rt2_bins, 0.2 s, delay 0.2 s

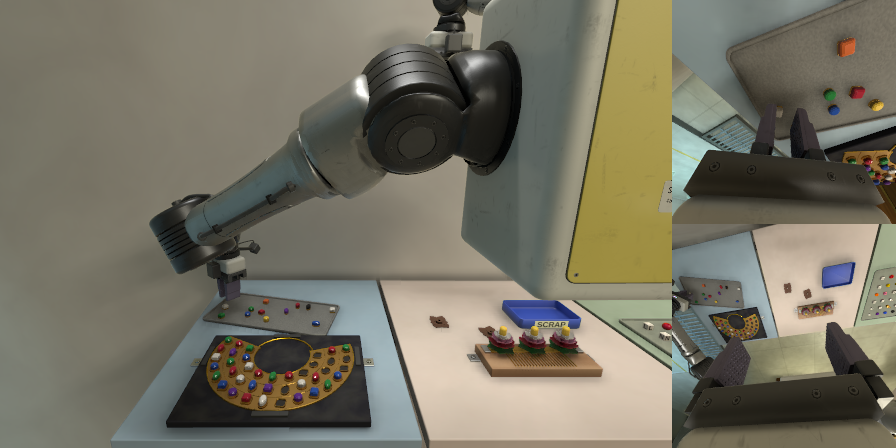R 526 46 569, 0 0 -100, 0 -100 0, 94. L 506 577 49, 0 -1 -100, -69 -72 1, 21. Camera -340 317 456, 97 -2 -25, -2 -100 1

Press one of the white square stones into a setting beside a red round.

0 128 128 128 128 128 128 0 128 128 126 128 128 128 198
